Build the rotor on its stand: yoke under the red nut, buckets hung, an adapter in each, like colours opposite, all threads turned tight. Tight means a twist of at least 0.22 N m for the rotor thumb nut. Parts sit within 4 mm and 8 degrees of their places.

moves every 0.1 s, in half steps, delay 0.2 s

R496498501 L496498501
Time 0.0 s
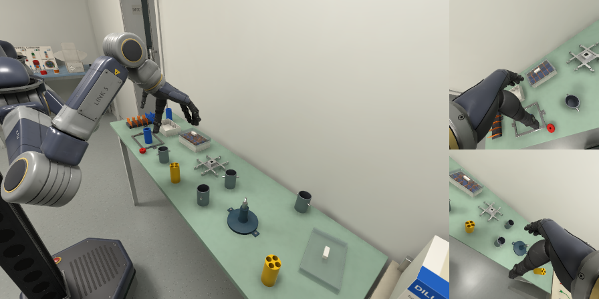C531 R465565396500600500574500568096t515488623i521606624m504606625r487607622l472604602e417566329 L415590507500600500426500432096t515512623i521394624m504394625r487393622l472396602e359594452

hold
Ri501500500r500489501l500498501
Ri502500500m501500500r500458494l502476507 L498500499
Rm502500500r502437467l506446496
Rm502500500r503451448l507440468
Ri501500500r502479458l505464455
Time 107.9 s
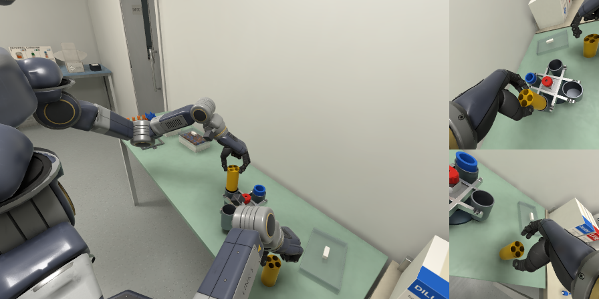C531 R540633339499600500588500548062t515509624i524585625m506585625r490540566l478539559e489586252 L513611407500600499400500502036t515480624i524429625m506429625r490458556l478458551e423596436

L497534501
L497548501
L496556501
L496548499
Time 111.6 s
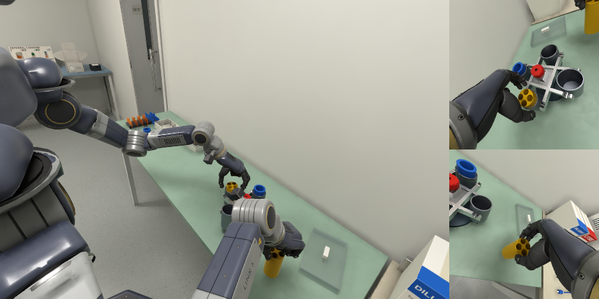C531 R540625339501600500588499548036t515521624i524571625m506572625r490540558l479541553e490584252 L513631407500600499400500502062t515492625i524415625m506415626r490460565l478461560e417604432

R491430571t502521495m500489497r499501499l500501499e555460561 L497470501500494500500
R487458595r499501499e558468585 L485458514500490500500
R486484605t502521495i498490497m500490497r499501499e550480595 L464460537500484500500
R486498605r500502499e539488596 L444472559500482500500
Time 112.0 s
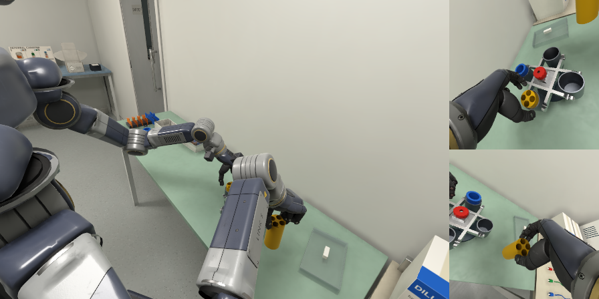C531 R539608350500600500588500548037t515520624i524571626m506572625r490541557l478542551e500574259 L513626407500600499400500499062t515492625i524415625m506415626r490460566l478461560e418603433

R486502599e528492592 L430488569500482500500
R488506578t502524494i499488497m500488496e517498575 L424496574500482500500
R492512548t502526493i499487497m500487496e507502547 L424498576500482500500
R495514521 L424500576500482500500
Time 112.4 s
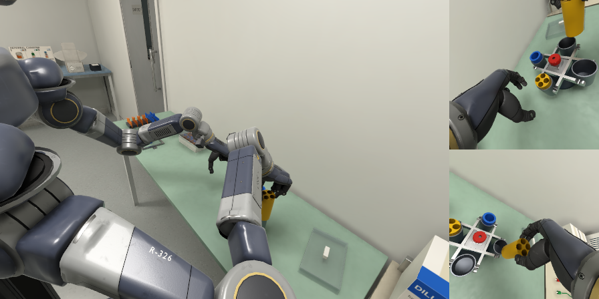C531 R537607373500600500588500548037t515520624i524571625m506572625r490543556l478542551e509570280 L500622421500600499401500486062t515492625i524415625m506415626r490460566l478461560e409605435

R498506506 L426498574499482502500
Rm499487496 L427498572501482503500
L426498574502480501500e448510493
L428500577500480500500
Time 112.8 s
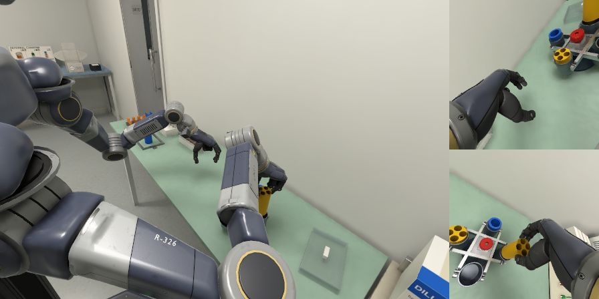C531 R536610378501600500588500548036t515520624i524571625m507572625r490543556l478542551e510571286 L484622438500600499404500472062t515492625i524415625m506415626r490460566l478461560e394611434

L428498577500482500500
Rt503525493i498488497 L426498574499482502500
L426500574501482503500
L426498574502482501500e464498494
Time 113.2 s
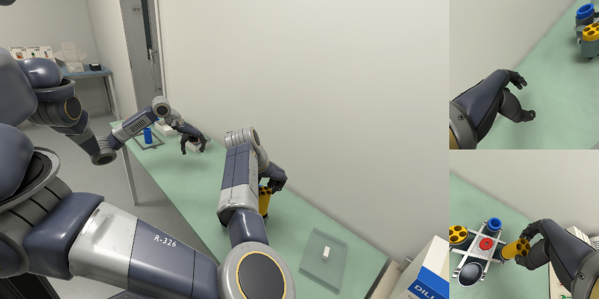C531 R536610378501600500588500548036t515520624i524571625m506572625r490543556l478542551e510571286 L468621455501600499409500458062t515492625i524415625m506415626r490460566l478461560e382614431

L426498574500482500500
L426498576500482500500
L426498574502482501500
L428498577502480501500
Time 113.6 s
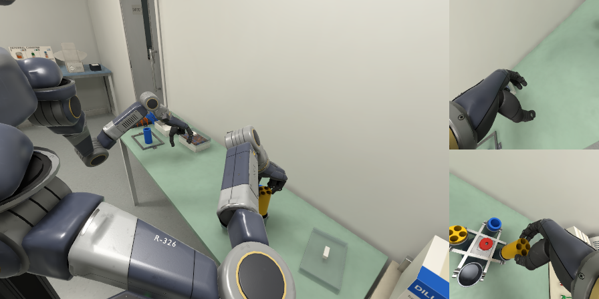C531 R536610378501600500588500548036t516520624i524571625m506572625r490543556l478542551e510571286 L452622472500600499416500446062t515492625i524415625m506415626r490460566l478461560e374614428

L428498575500480500500e475486511
L426498574500482500500
L426498574502482501500
L426498574502482501500
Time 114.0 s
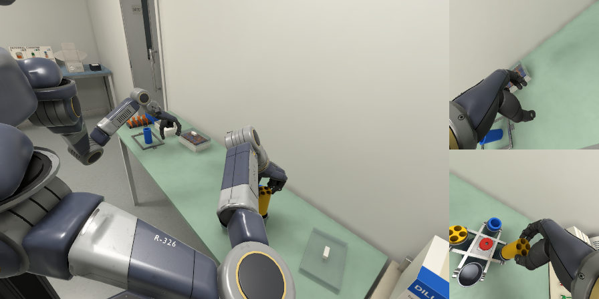C531 R536610378501600500588500548036t516520624i524571625m506572625r490543556l478542551e510571286 L436621489501600499425500434062t515492625i524415625m506415626r490460566l478461560e369612428

Rt501525494 L426498574500482500500
L426498574500480500500e482474521
L427498572502480501500e482472523
Rt501524494m500488496 L426498574502482501500
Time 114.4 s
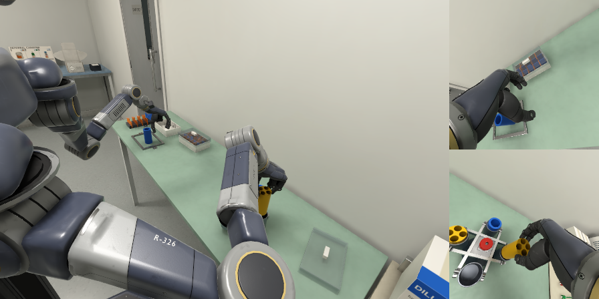C531 R536610378501600500588500548036t516520624i524571625m506572625r490543556l478542551e510571286 L419621507501600499435500424062t515492625i524415625m506415626r490460566l478461560e365609431

L426498574502482501500
Rt502523494m500489496 L429498573502482501500
L429500573502480501500
L436516563502480501500
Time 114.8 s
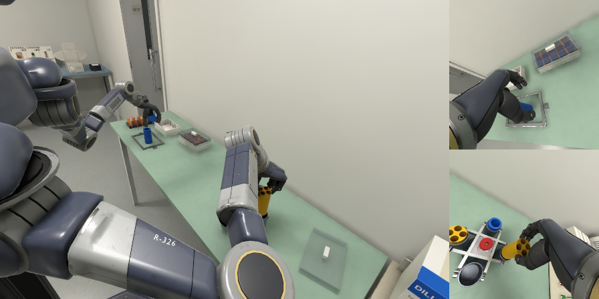C531 R536610378501600500588500548036t515520624i524571625m506572625r490543556l478542551e510571286 L403622524501600499446500416062t515492625i524415625m506415626r490460566l478461560e361603437

L452542547502480501500
L472552526502482501500e502502501
L489546507502488501500
L498530499
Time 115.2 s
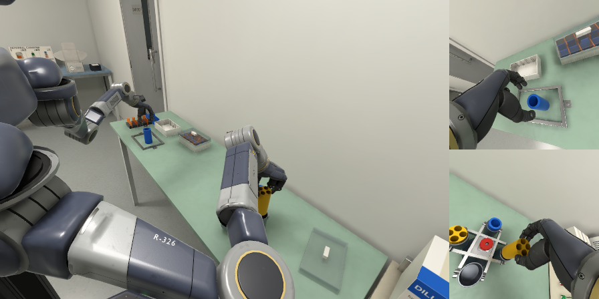C531 R536610378501600500588499548036t515520624i524571625m506572625r490543556l478542551e510571286 L391628537501600499460500409062t515492625i524415625m506415626r490460566l478461560e361598442

L501512496
hold
hold
hold
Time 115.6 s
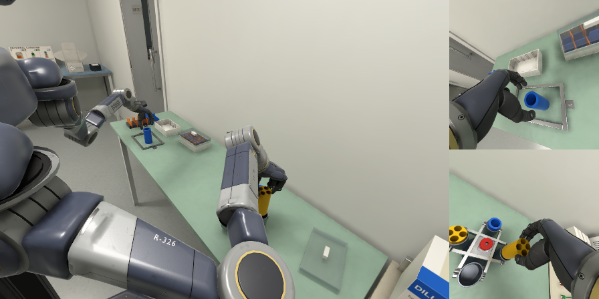C531 R536610378501600500588500548036t515520624i524571625m506572625r490543556l478542551e510571286 L390633538500600500463500407062t515492625i524415625m506415626r490460566l478461560e362599440

hold
hold
R499498496 L501496496
R500498494 L502496494500498500500
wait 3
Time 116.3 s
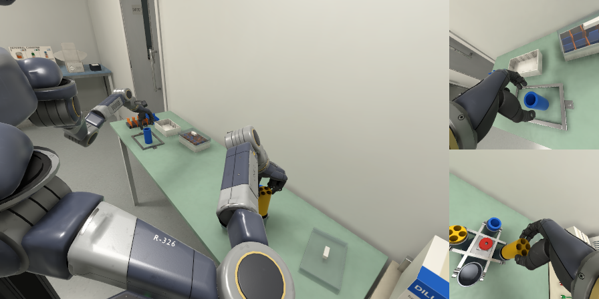C531 R536610377501600500588500548036t515520624i524571625m506572625r490543556l478542551e509571286 L390633537500600500464500407062t515492625i524415625m506415626r490460566l478461560e362599440

R498504499498498499500
R497512501
R498516499498500499500
R499518497
R499526497
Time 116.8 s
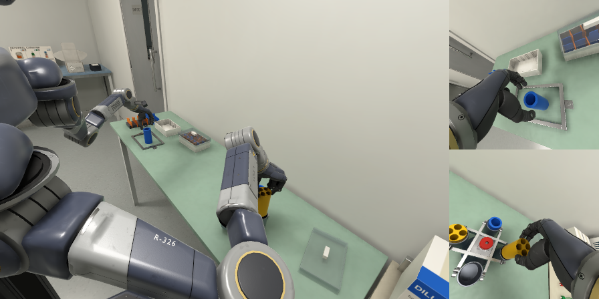C531 R536611378501600499587500549036t515520624i524571625m506572625r490543556l478542551e509571286 L390633537500600500464500407062t515492625i524415625m506415626r490460566l478461560e362600440

R499536497
R499548496e494520500
R499554496e492522497
R501548498e492522499
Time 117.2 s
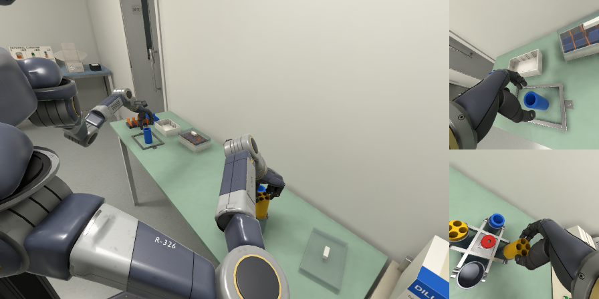C531 R536617378501600498587500549036t515520624i524571625m506572625r490543556l478542551e509575286 L390633537500600500464500407062t515492625i524415625m506415626r490460566l478461560e362600440

R499538497e494518500
R499528497
R499518497
R499508497
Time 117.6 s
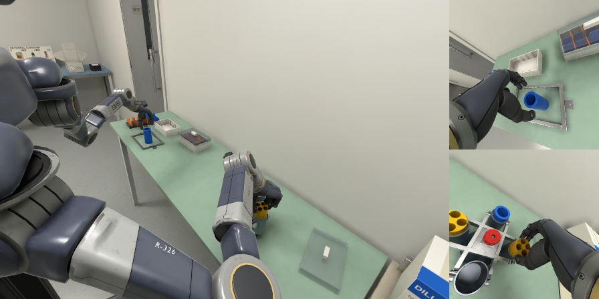C531 R536628378501600498587500549036t515520624i524571625m506572625r490543556l478542551e507579286 L390633537500600500464500407062t515492625i524415625m506415626r490460566l478461560e362599440

hold
hold
L499514497
L497530497
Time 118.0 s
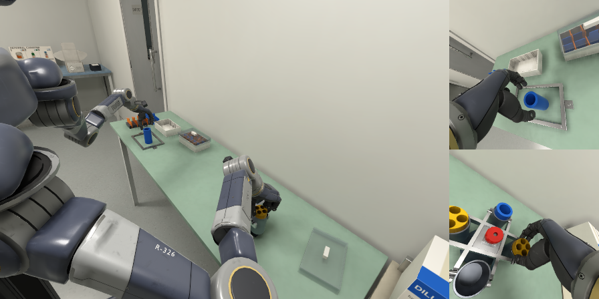C531 R536631378501600498587500549036t515520624i524571625m506572625r490543556l478542551e506581286 L390633537500600500464500407062t515492625i524415625m506415626r490460566l478461560e362600440

L499532497
L499522497
L499512496
hold
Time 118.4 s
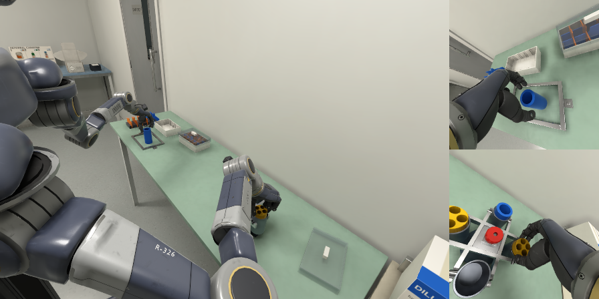C531 R536631378501600498587500549036t515520624i524571625m506572625r490543556l478542551e506581286 L390638537500600500464500407062t515492625i524415625m506415626r490460566l478461560e362601439

hold
hold
Rt501512498i499494499m500494498 Lt500492500i500509500m500509500
Rt500501500i500499500m500499500 Lt500488500i500512500m500512500
Rt500499500i500501500m500501500 Lt500489500i500512500m500513500
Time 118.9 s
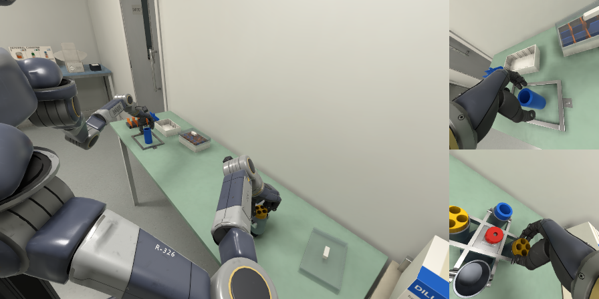C531 R536631378501600498587500549036t515520624i524571625m506572625r490543556l478542551e506581286 L390640537500600500464500407062t515492625i524415625m506415626r490460566l478461560e363602439

Rt500498500i500503500m500503500 Lt500490500i500505500m500506500
Rt500497500i500504500m500504500 Lt500501500i500505500
Rt500493500i500508500m500508500r500499502l500499501 Lt501491498i499505499m500506498r500499499l501500499
Ri500508500r500496504l501497503 Lt502479495i498510498m500511496r500500497l501500497
